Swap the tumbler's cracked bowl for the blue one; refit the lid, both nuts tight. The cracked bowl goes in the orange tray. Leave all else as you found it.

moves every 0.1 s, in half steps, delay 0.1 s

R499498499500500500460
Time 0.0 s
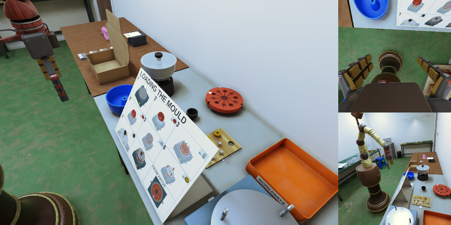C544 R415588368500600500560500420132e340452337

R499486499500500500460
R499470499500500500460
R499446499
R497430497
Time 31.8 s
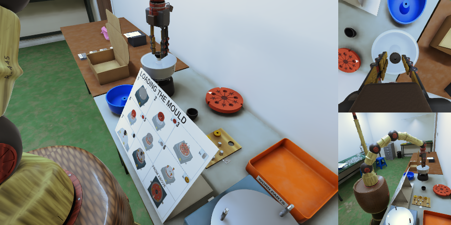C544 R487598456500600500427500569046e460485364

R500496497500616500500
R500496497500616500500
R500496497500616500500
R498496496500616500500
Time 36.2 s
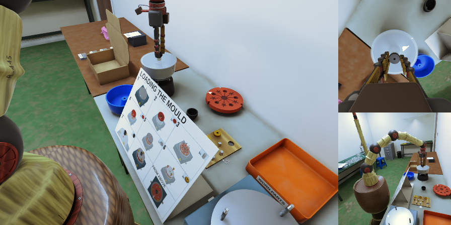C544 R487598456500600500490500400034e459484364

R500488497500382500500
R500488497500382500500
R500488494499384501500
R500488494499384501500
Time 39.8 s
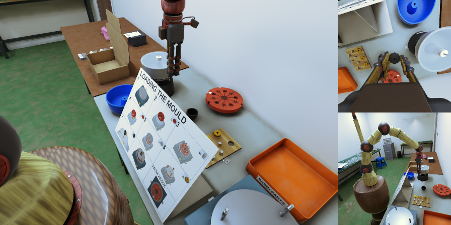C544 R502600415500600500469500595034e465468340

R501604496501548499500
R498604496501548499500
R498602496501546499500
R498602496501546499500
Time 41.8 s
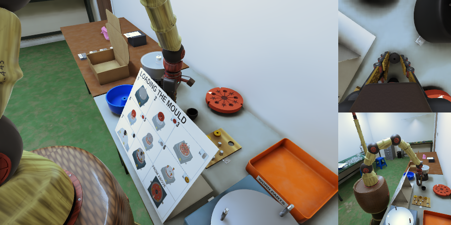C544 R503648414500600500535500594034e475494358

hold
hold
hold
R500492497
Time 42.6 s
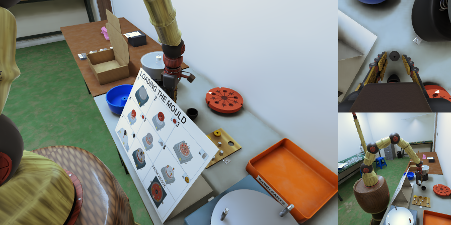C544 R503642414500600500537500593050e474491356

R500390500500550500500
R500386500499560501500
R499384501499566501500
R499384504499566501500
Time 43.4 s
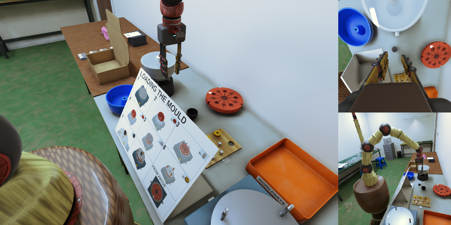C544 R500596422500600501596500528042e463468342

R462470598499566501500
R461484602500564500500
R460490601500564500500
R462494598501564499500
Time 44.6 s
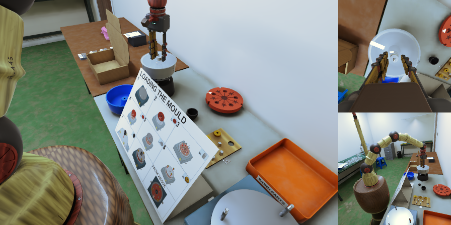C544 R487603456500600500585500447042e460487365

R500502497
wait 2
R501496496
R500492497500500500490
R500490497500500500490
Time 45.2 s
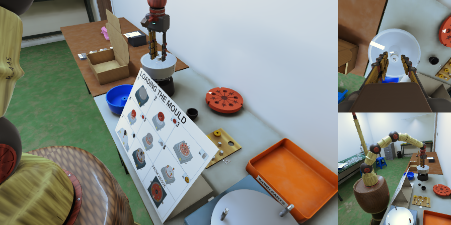C544 R487603456500600500585500447042e460487365

R498490496500500500460
R500492494500500500460
hold
Re503504511
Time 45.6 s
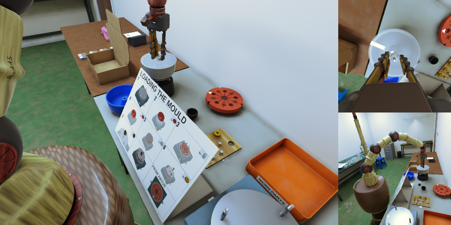C544 R487602456500600500585500447028e460487365

hold
hold
hold
hold
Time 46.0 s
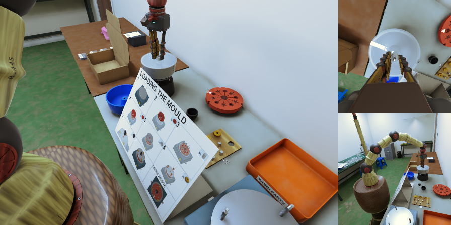C544 R487602456500600500585500447023e460486365

R500476497
R500452497500504500500
R504426498501512499500
R515420498501524499500
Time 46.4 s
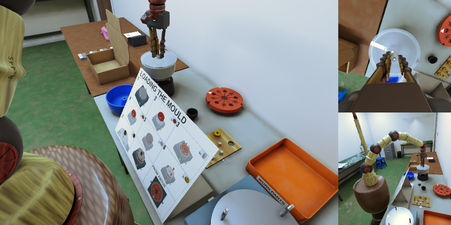C544 R487599457500600499584500446023e460485364

R548440503500538500500
R581468509499548501500
R604496513499552501500
R610504516501554499500
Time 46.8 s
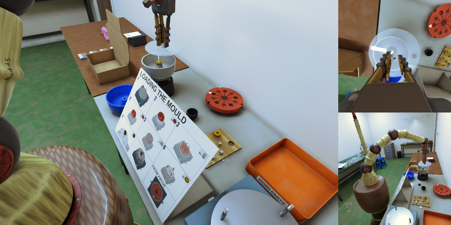C544 R495587457500600499568500427023e464484363

R607506513501554499500
R605504512501554499500
R604510511501554499500
R601524511501552499500
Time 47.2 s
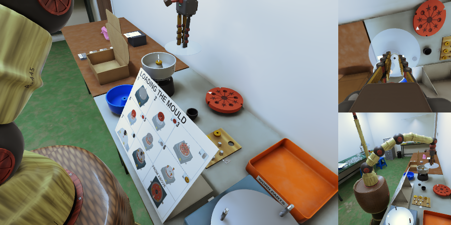C544 R521589462499600499531500405023e479500369

R577552508501552499500
R551580503501554499500
R521598500500554497500
R506604497500552497500
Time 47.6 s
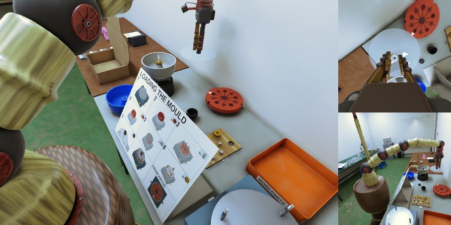C544 R536602464499600500493500400023e486516373

R496606496501552499500
R495608493501552499500
R497608494501554499500
R497604494501552499500
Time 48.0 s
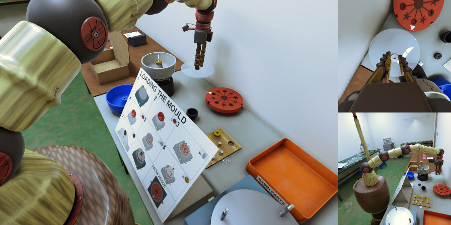C544 R536624464500600499456499410023e487527375

R497592494501544499500
R497576494501532499500
R497552497503520500500
R498532496501510501500
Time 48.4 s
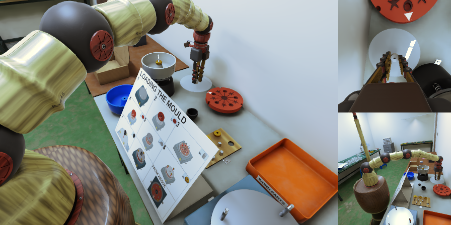C544 R536642464500600499434500425023e488536377

R498518496500504500500
R498512496
R497508494
hold
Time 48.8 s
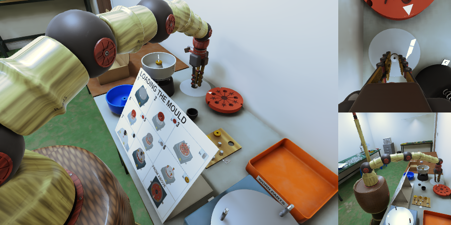C544 R536648464500600500430500428023e488541377

hold
R498498493
R498496493500500500519
hold
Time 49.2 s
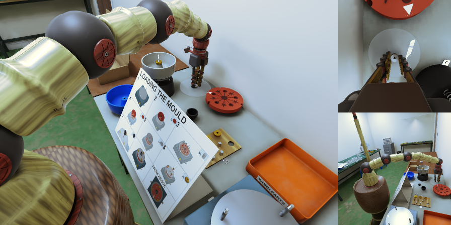C544 R536648464500600500430500428023e488541377

hold
hold
R498494496
hold
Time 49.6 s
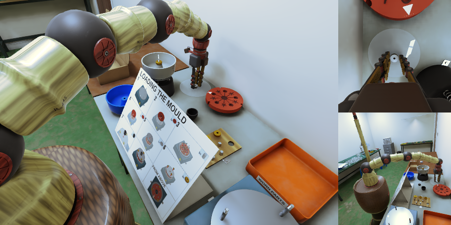C544 R536648464500600499430500428034e488541377

R498490496
R498472496
R498446496503502500500
R498416496503510500500
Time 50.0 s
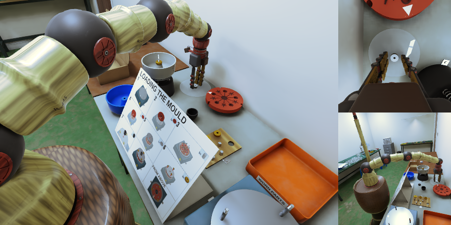C544 R536645464500600499430500428042e488537377

R498396496500518500500
R500386497500524500500
R498384496499528501500
R497382494499530501500
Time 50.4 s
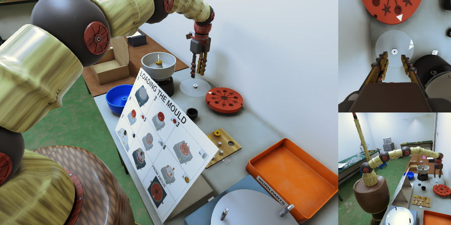C544 R536625464500600501421501438042e487522374

R490382493499530501500
R470390492500530500500
R447398490500530500500
R420422484499528499500
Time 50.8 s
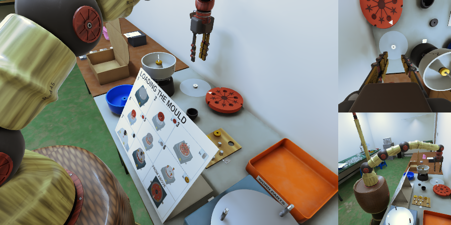C544 R533605464500600501411500454042e484512372

R401450481497528500500
R390474481499530501500
R387486481499530501500
R387490478499530501500
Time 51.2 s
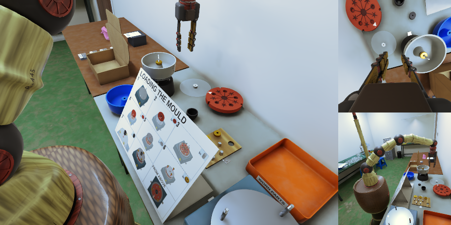C544 R512593461500600500403500477042e470491366

R390494478500530500500
R404510481501530501500
R423532484500528503500
R458554489499522501500
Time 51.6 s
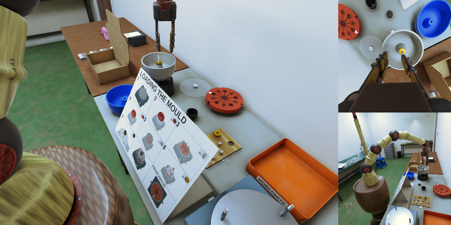C544 R492594457501600500400501496042e462484364

R486566495499516501500
R500556497
R501536499501504501500
R500514494
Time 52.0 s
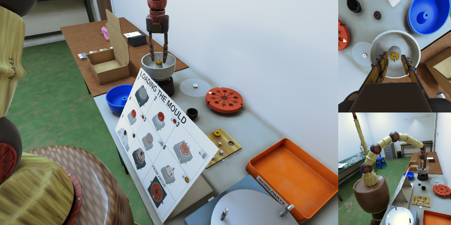C544 R487606457500600499400500508042e460488366

hold
hold
R499496499500500500460
R500498500500500500460
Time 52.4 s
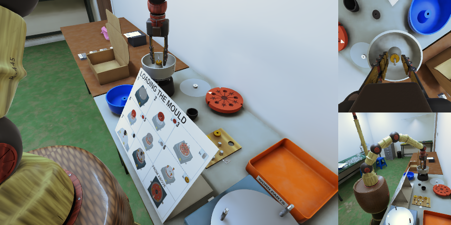C544 R487608456500600500400500509042e461489367

R500496497500500500460
hold
R500494497501500499460
R500496497
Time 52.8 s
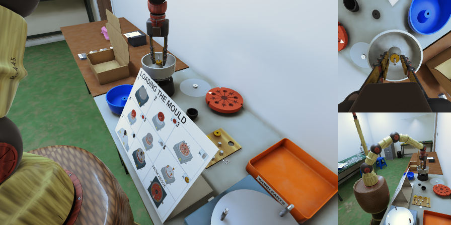C544 R487609456500600500400500509030e460489367

hold
hold
hold
hold
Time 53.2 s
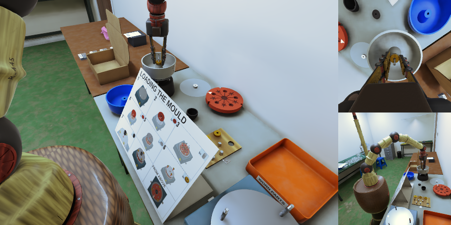C544 R486609456500600500400500509028e460489367

hold
hold
R501496499500454500500
R503494497500406500500
R501494496500382500500
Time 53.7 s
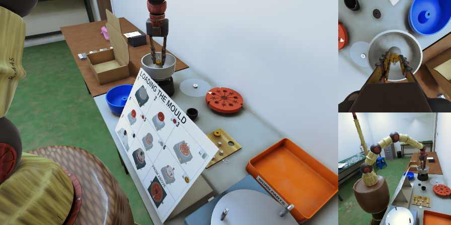C544 R487609457500600500401500489028e460489367

R501494496501380501500
R501494496500380500500
R501494496500380500500
R501494496500382500500
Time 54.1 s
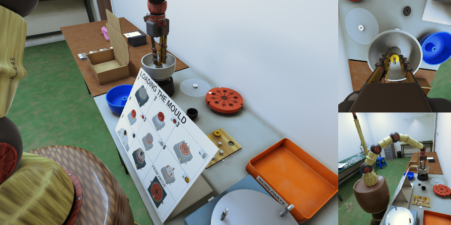C544 R487609456500600500434500425028e461489367

R501494496501382501500
R501494496501382501500
R500494494500382500500
R500494494500382500500
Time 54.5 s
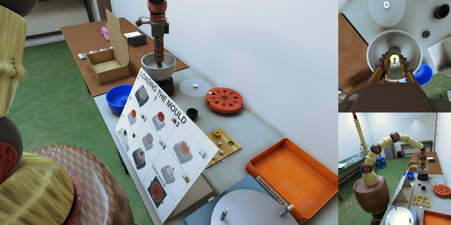C544 R487608457500600500512500401028e461489367

R500494494500384500500
R500494494500384500500
R500494494500382500500
R500494494500382500500
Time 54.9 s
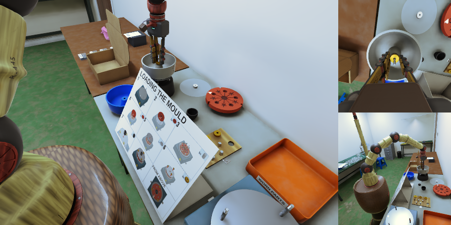C544 R487608457500600500587500451028e460489366

R500494494499382501500
R500494494499382501500
R500494494500382500500
R501496493500384500500
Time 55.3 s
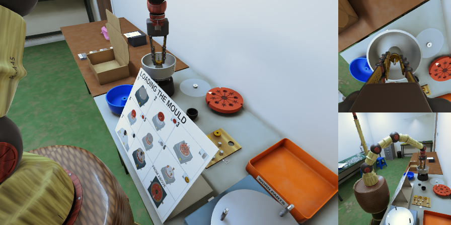C544 R487608457500600500598500522028e460489366

R503496494499384501500
R503496494499382501500
R503496494500382500500
R501496496500382500500
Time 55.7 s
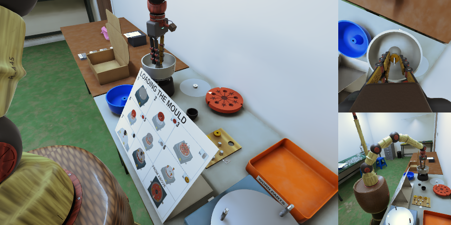C544 R486608457500600500540500592028e461489366

R501496496500382500500
R501496496500382500500
R501496496500382500512
R501496496500384500500
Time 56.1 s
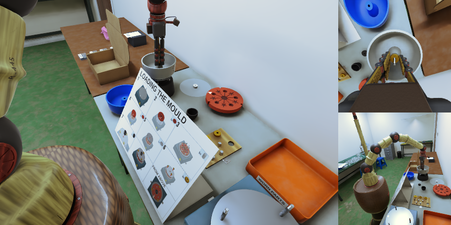C544 R486608457500600500468500595028e461489367

R501496496501392499500
R501496496500432500500
R498496496500484500500
R498496496500546500500
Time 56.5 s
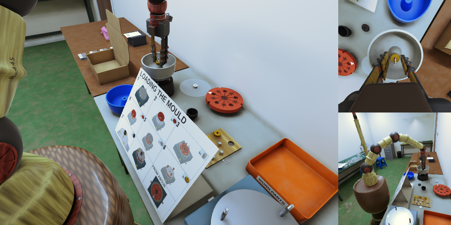C544 R487608456500600500414500552040e461489367

R498496496500590500500
R500496497500612500500
R500496497500616500500
R500496497500618500500
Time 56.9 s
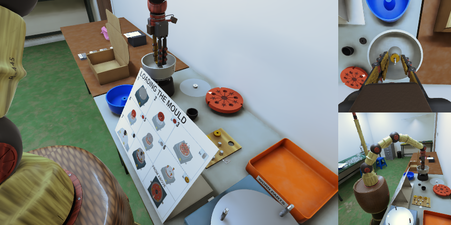C544 R487608456500600500460500592040e461489367

R500496497500618500500
R500496497499616499500
R500496497499616499500
R500496497501616499500
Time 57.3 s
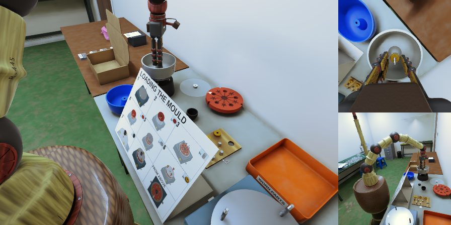C544 R487608456500600500531500595040e461489367

R500496497501616499500
R498496496500616500500
R498496496500616500500
R500496497500616500500
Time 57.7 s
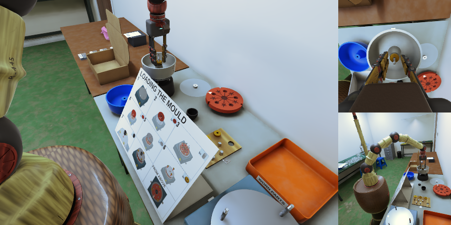C544 R487608456500600500591500541040e460489367

R500496497500616500500
R501496496500616500500
R501496496500616500460
R500496497500616500500
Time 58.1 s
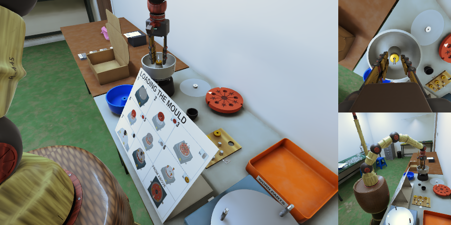C544 R487608456500600500592500461040e460489367

R498496496500610500500
R498496496500572500500
hold
hold
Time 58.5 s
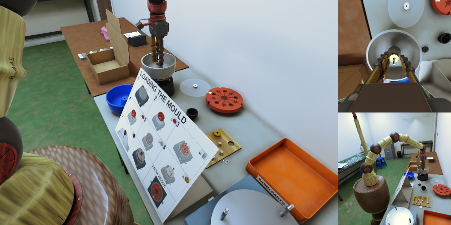C544 R487608456500600500542500409029e460489367

hold
hold
hold
R501494496500454500500
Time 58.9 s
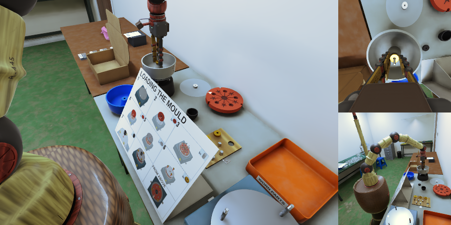C544 R487608456500600500542500409028e460489366

R501494496500408500500
R501494496500384500500
R500494497500382500500
R500494497501380501500
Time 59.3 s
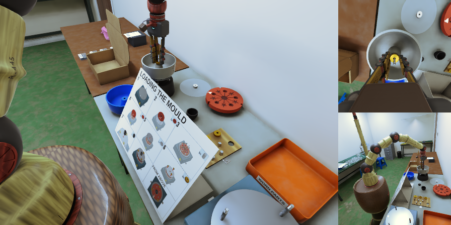C544 R487608456500600500581500441028e460489366

R501494496501380501500
R501494496500382500500
R501494496500382500500
R500494494500382500500
